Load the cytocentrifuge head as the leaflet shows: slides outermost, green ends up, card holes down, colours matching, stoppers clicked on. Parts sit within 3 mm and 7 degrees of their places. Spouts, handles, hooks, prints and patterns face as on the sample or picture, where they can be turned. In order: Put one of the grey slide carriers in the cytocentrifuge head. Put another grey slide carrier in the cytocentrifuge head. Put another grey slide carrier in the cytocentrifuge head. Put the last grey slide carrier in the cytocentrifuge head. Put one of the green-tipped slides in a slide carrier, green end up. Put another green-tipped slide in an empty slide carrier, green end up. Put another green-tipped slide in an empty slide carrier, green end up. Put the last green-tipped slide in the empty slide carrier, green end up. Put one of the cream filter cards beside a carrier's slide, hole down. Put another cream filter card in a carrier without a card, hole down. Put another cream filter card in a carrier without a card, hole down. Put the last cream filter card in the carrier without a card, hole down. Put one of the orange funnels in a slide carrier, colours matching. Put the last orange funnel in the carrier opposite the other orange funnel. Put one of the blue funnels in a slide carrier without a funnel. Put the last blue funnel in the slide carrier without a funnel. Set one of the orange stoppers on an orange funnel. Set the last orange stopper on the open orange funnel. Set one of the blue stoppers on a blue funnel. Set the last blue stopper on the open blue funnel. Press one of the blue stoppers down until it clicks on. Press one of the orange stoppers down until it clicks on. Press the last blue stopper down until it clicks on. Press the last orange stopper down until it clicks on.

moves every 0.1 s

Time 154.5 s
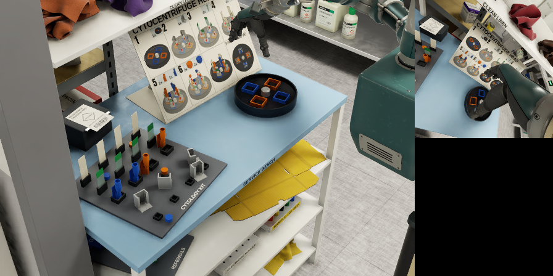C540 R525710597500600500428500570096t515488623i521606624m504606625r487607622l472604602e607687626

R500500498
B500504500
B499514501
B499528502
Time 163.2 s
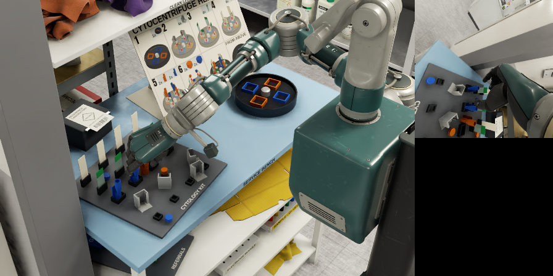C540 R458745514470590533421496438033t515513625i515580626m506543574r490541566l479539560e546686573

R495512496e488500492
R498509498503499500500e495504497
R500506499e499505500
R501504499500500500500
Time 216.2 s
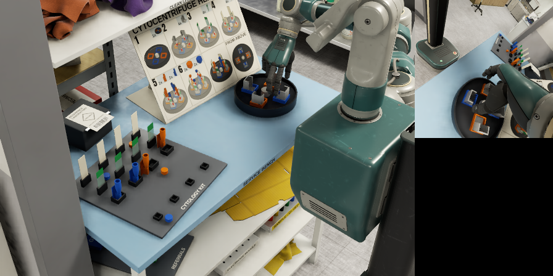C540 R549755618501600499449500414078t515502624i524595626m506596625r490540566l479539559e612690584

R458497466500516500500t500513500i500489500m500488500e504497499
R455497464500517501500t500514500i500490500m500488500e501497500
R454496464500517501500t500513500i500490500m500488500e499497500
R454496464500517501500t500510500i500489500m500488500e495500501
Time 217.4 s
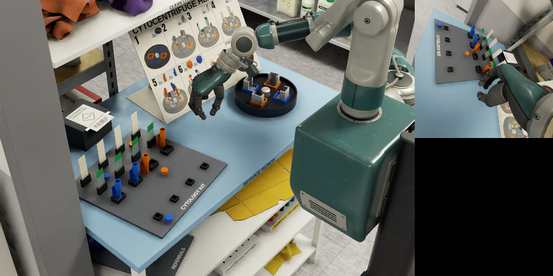C540 R495752576499600499405499468013t515533624i524561625m506562625r490540566l479539559e597684587

R454497463499518501500t500499500i500499500m500501500r500501500l501500500e455482498
R454496463499518501500t500503500i500498500m500499500r500500499e451484495
R455496463500518501500t500506499i500497500m500497500r500500498l500500498
R455496462500518501500t500499501i500501500m500500501r500500501l500500501
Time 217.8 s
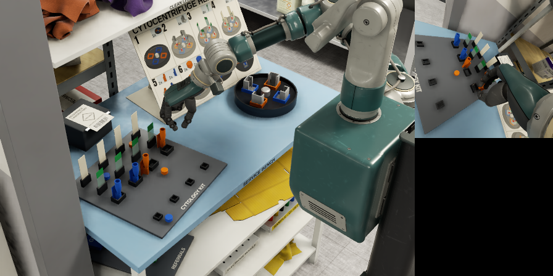C540 R476751562498600499400498492008t515536623i523558625m506561624r490540565l479539559e577678585

R455497463500518501500t500499500i500501500l500500501
R454497463500518501500t500496501i500502501m500500501r500500502
R455497463500518501500e447503478
R455497463500518501500e446503473
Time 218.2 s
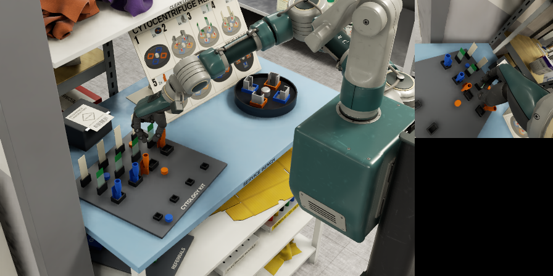C540 R458750548497600500401497516011t515534624i524560626m506561625r490540566l479539560e556679578

R455497463500518501500e446505468
R455498463500518501500e448508464
R457500464500517501500e451507460
R459502466500516501500e455507457
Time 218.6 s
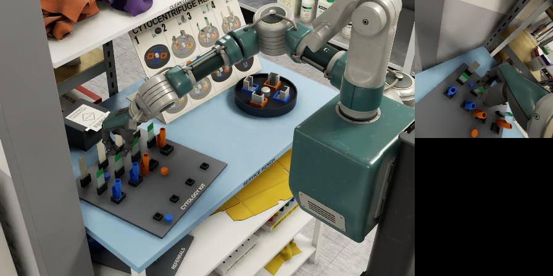C540 R440749534496600500408497539011t515534624i524560626m506560625r490540566l479539560e535681564

R468505472500513501500e464510462
R478508480500510501500e476517473
R490509491
R497508497e496516495
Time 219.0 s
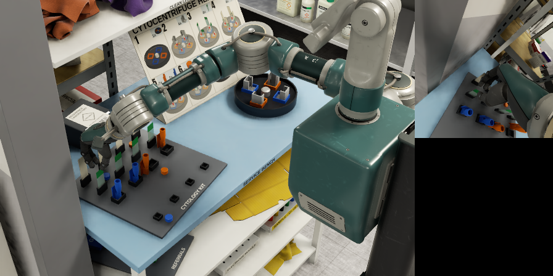C540 R430752526496600501414496552011t515534624i524560626m506560625r490540566l479539560e524686553

R501505500e500513500
R501504500500500500500e500513500
Re500509500
hold
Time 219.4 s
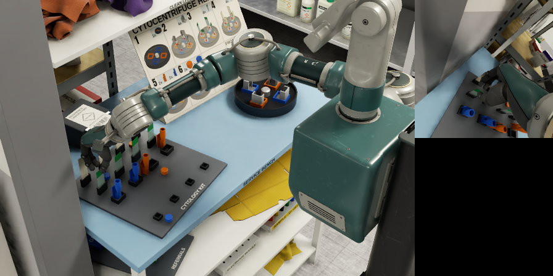C540 R429754526496600501415496552011t515534624i524560626m506560625r490540566l479539560e525690553

hold
hold
hold
R501507500t500502500i500496500m500497500e501511500
R501513500t500504500i500494500m500495500e501520499
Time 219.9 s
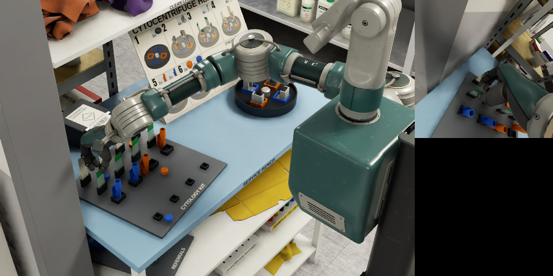C540 R429754526495600501415496552010t515534624i524559626m506559625r490540566l479539560e525691553

R501515500i500494500m500495500e502521499
R500510499t500504501i500493500m500495500e501516498
Rt500504501m500495500e500510498
R501502499t500505500
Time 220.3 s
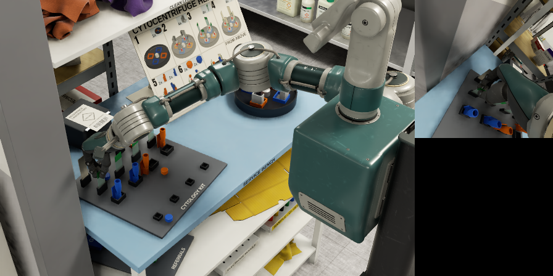C540 R429759526495600501415496552000t515538625i524552626m506553626r490540566l479539560e526698553

Rt500503499i499496499m500499499
Rt500507497i499494498m500498498r500500498l500500498
Rt500508497m500497498r500500497
R501497499r500500497l501500497
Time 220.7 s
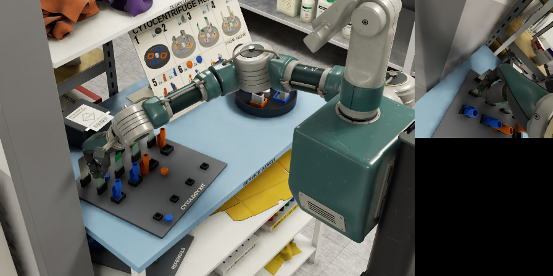C540 R429759526495600501415496552000t516539625i525551626m506552625r490540564l479539558e526698553

R501492499i498495498r500500497
R500483499r500500497l501500498
R500473499r500500497l500500498
R506465503501500500500
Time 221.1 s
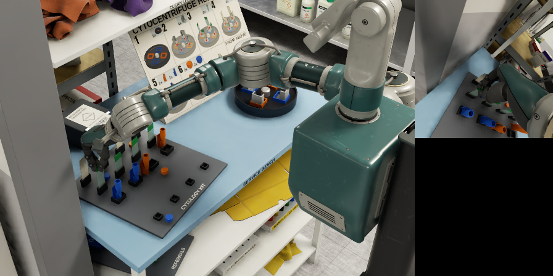C540 R429752526495600501415496552000t515539625i524551626m506552625r490540561l479540555e526695554

R516462510r500501497l500500498e510478516
R528466520502500499500e522478527
R538475528502499498500e529482532
R545486533503499498500t501507497r499501499l500501499e537489535
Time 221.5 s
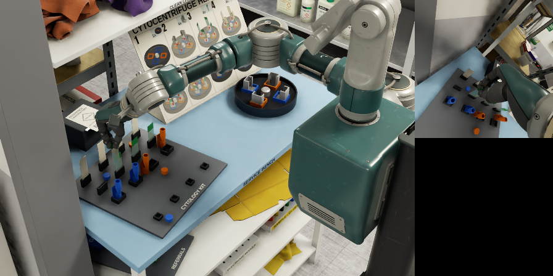C540 R441740535497600504414495551000t515539625i524551626m506552625r490541558l479540553e533687563

R547492535503499498500e542493535
R548498534503499498500e543495531
R548499534503499498500e546497529
R548500534503499498500e548498526
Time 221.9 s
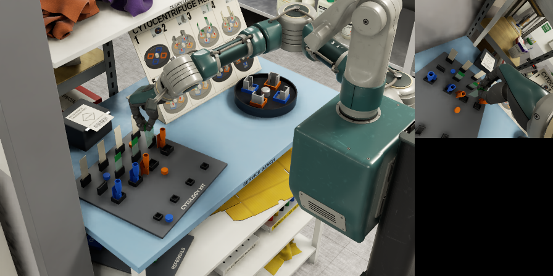C540 R461738549498600508413495550000t515539624i524551626m506552625r490542558l478541553e551684576

R547500534503500498500e550497523
R547501534503500498500e550497519
R547499534503499498500e553497516
R548499534503499498500e555499513
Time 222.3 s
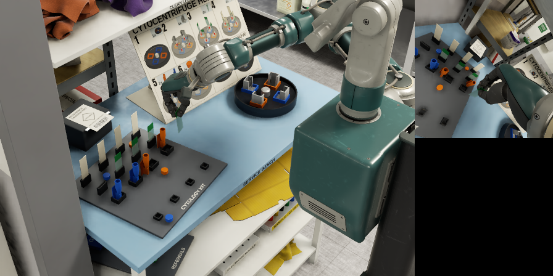C540 R480739564500599512413495549000t515539624i524551626m506552625r490542558l478541553e572683584

R548500534503499498500e556498509
R547500534503499498500e558499506
R547500534503499498500e558501502
R547499534503500498500e557501498
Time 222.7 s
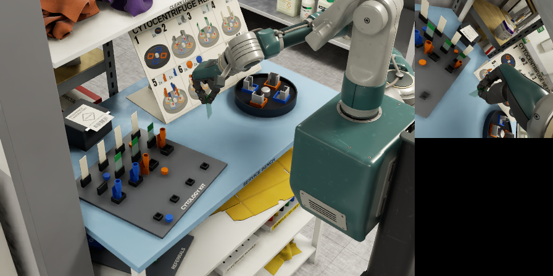C540 R499739578502599515412494548000t515539624i524551626m506552625r490542558l478541553e595683587

R548501534503500498500e558501494
R548500534503499498500e557501490
R548499534503499498500e555502487
R548499534503499498500e552503483
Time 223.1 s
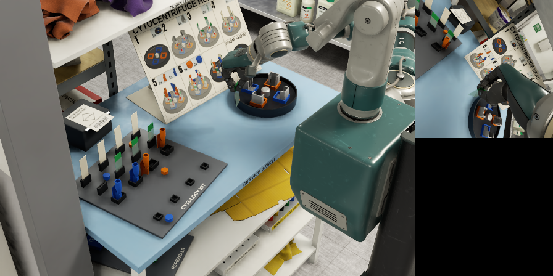C540 R516739590504598519412495547000t515539624i524551626m506552625r490542558l478541553e617683583

R548500534504500498500e550502480
R548500534504500499500t502508498r500501499l500501499
R548500534503500499500
R548501534503499498500
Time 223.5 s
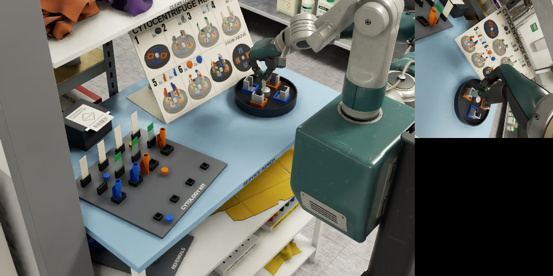C540 R537739606505597524411494546000t515539624i524551626m506552625r490542557l478541552e636685575

R546503533503499498500
R540506528503499498500
R530508521
R518509512
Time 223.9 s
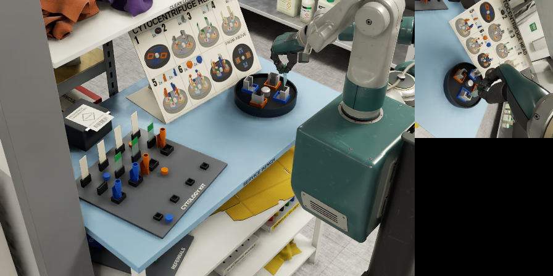C540 R552742617507596527411494544000t515539624i524551626m506552625r490542557l478542552e647686567

R508508505501500500500
R502506500
R500504498
hold
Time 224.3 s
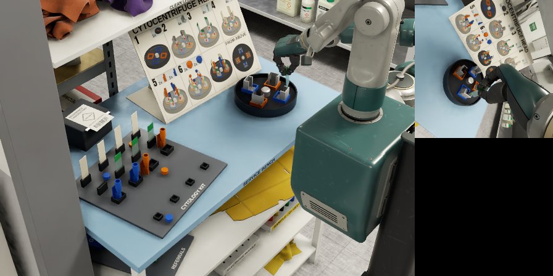C540 R553744618507596527411494544000t515539624i524551626m506552625r490542557l478542552e648686566

hold
hold
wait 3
R499501498501502500500
R498503497502505502500
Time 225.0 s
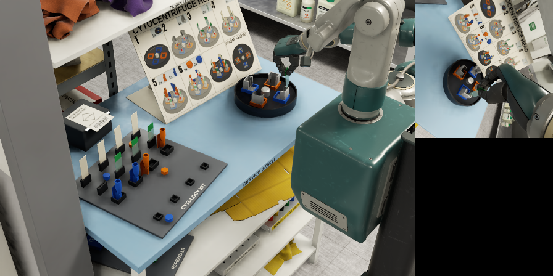C540 R553745618507596528411493546000t515539624i524551626m506552625r490542557l478542552e648686566

R498504496502505502500
R499504497
R500504497
R501503496
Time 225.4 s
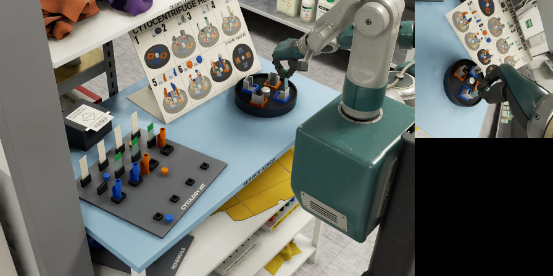C540 R552747617507596529413491549000t515539624i524551626m506552625r490542557l478542552e648687567

R501501495500500501500
R500500495499500501500
R499500497497500502500
R500500499496500502500
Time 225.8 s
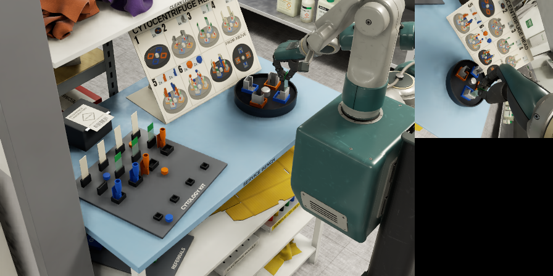C540 R552747616505596526413491549000t515539624i524551626m506552625r490542557l478542552e648687566

R501501502495500503500
R502502503494500503500
R503502504493500503500
R503502504493500503500
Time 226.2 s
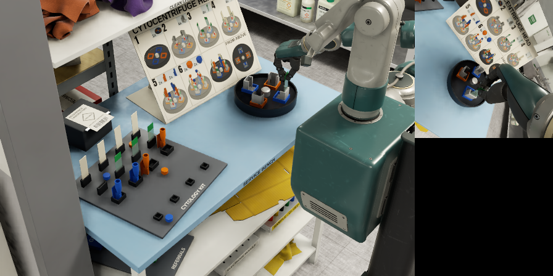C540 R553748618501598518414492550000t515539624i524551626m506552625r490542557l478542552e649687566

R502503504494500504500
R502504504494501504500
R503504503494500503500
R502504502494500503500
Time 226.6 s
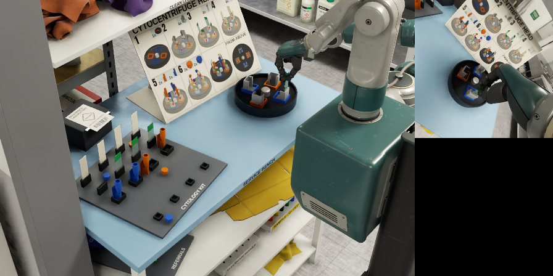C540 R554750619496600509414492551000t515539624i524551626m506552625r490542557l478542552e648687566

R502504502495500503500
R501505502496500503500
R501505501497500502500
R501505500
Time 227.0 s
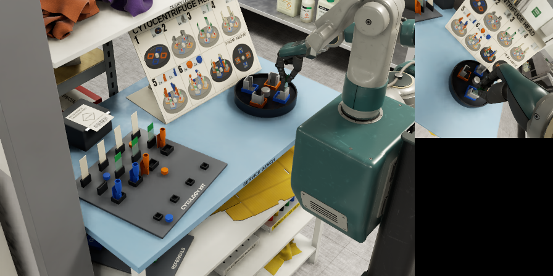C540 R554752621493600503415492551000t515539624i524551626m506552625r490542557l478542552e648687566

R501505499
R500506498
R500506498
R500505498
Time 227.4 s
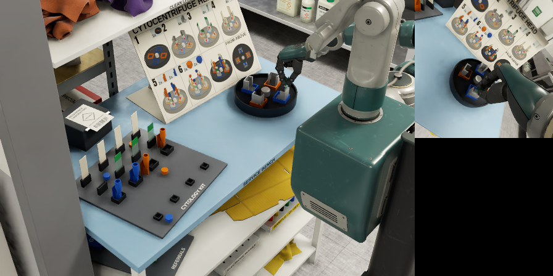C540 R554755621493600503415492551000t515539624i524551626m506552625r490542557l478542552e648687567

hold
hold
Rt502506498i499497499
Rt501502499i500499499m500499499
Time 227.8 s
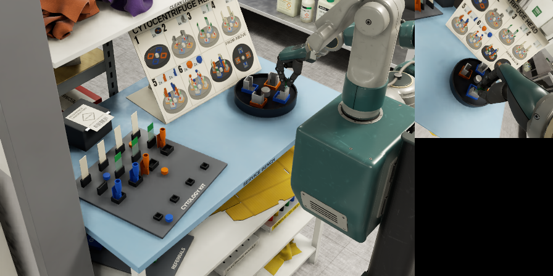C540 R554755620493600503415492551000t516539624i524551626m506552625r490542557l478542552e647687567

Rt500499500i500501500m500501500
Rt500499500i500501500
Rt500498500i500502500m500502500
Rt500498500i500502500m500503500
Rt500495500i500506500m500506500r500500501l500500501
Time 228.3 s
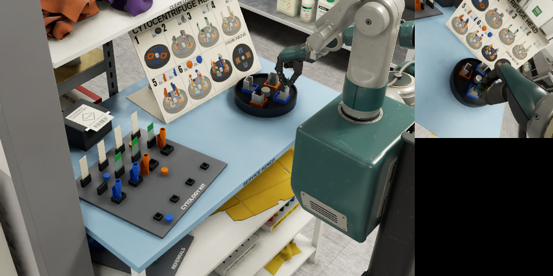C540 R554755620493600503415492551002t515536624i524553626m506555625r490542557l478542552e647687567

Rt500496500i500508500r500500503l500500503
Rt500498500i500506500r500499504l501498505
Rl501499503
Rm500501500r500497504l500500502
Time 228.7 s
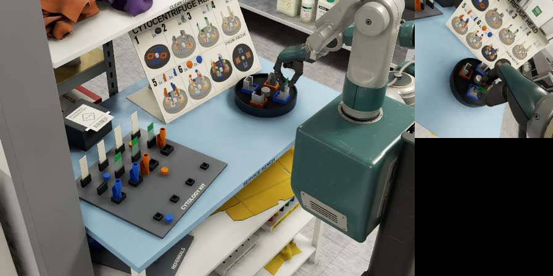C540 R554755620493600503415492551012t515533624i524560626m506560625r490541561l478540556e647687567

R500497498r500498504l500500502
R500495498
R499486498
R498477497r500501501l500500501
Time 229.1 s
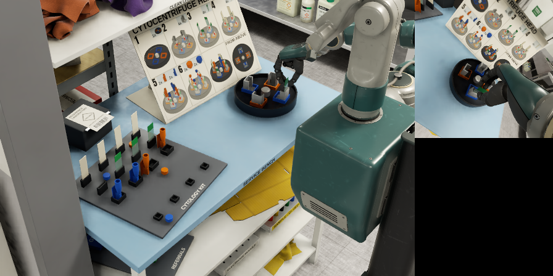C540 R555753620493600503415492552012t515533624i524561626m506560625r490539565l478540558e648687566

R486475489r500501501
R472482479
R458490471r500500501l501499501
R453496468
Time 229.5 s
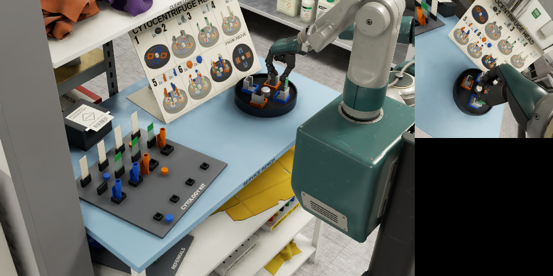C540 R545746614493600503415492551012t515533624i524561626m506560625r490540566l478540559e645686569

R452499466499500500500e471498521
R452500466
R452500466
R452501466
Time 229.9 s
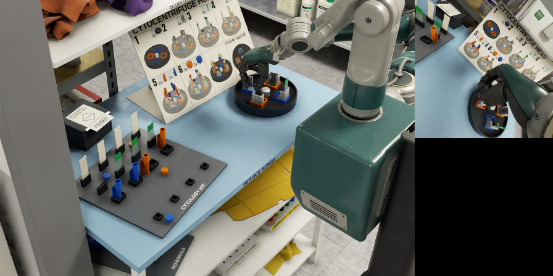C540 R528746603493600502415493551012t515533624i524561626m506560625r490540566l479539559e632686577

R452500466
R453501465
R452500465
R453501466e448492513
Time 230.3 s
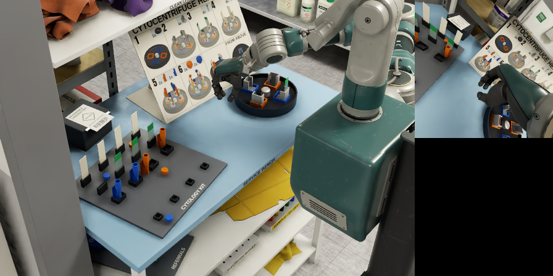C540 R507746588493600503415493551012t515533624i524561626m506560625r490540566l479539559e613688584

R452500466e445489510
R453499467e445493506
R453501465
R453501466
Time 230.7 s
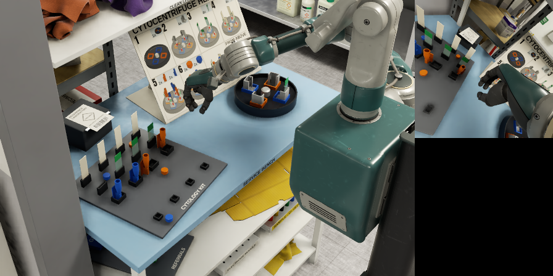C540 R488747575494600503415493552012t515533624i524561626m506560625r490540566l479539559e591686587

R453501465
R453500465e444501490
R453500466
R453500466500500500500
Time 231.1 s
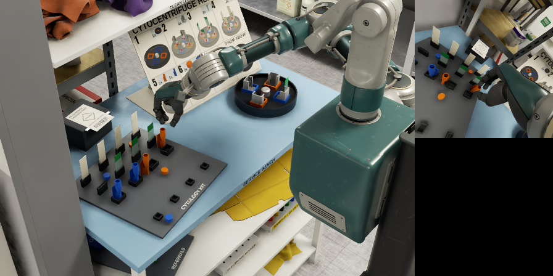C540 R469747562494600503415493551012t515533624i524561626m506560625r490540566l479539559e568687583

R453501466
R454502466e450504476
R455503467500501501500e452503473
R457505468
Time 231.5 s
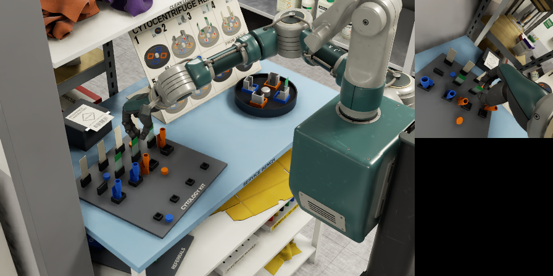C540 R450748549494600503415493552012t515533624i524561626m506560625r490540566l479539559e548688574

R465508474
R476509481
R488509490
R496508496
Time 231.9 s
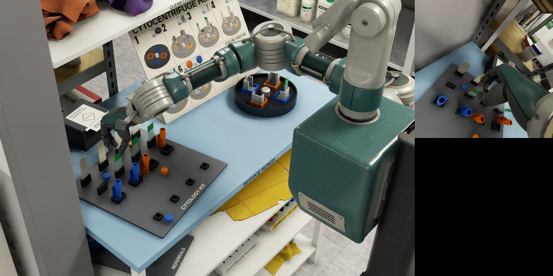C540 R439751542494600503415493552012t515533624i524561626m506560625r490540566l479539559e537692566

R500506500
R501503500
hold
hold
R500500499
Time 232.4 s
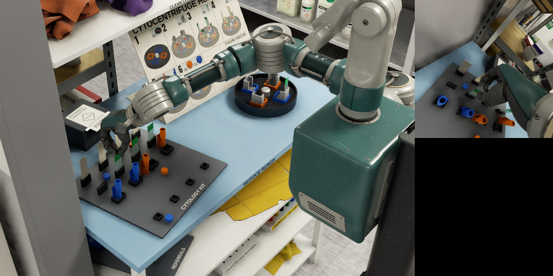C540 R439753541493600503415493552012t515533624i524561626m506560625r490540566l479539559e537693566

hold
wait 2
R500508499499500499500t500505500i500494500m500495500
R500515499499499498500
R500516499t500505500i500493500m500495500
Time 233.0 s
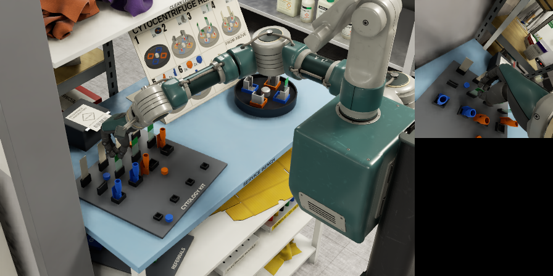C540 R439757542495600501415495552003t515537624i524555626m506556625r490540566l479539559e537694565

R500511499t500505500i500494500m500495500e498502498
R500505499t500504500m500495500e497499498
Rt500502500i499497499m500499500e499500499
Rt500505498i498496498m500499499r500500499l500500499
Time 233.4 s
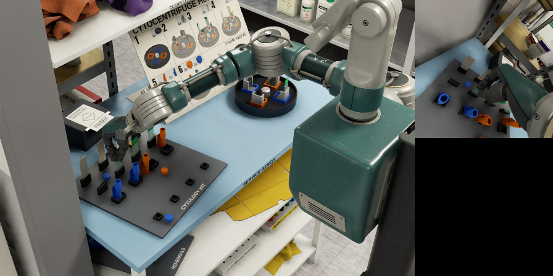C540 R439759542495600502414495551000t515539625i524552626m506553626r490540566l479539559e536695565

Rt501508497i498495498m500498498r500500497l500500497
hold
R500497498t501508497i499494498m500496498r500500497l501501497
R500493498r500500497
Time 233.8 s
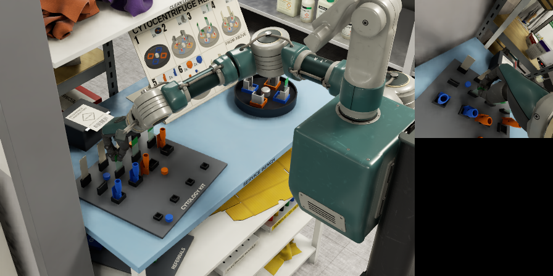C540 R439759542495600501414495552000t515540624i524552626m507553625r490540563l479540556e536695565

R500484498r500500497l501501498
R501474499
R508470504499504500500m499497499r500501497l500500498
R521475514498510501500e517485515
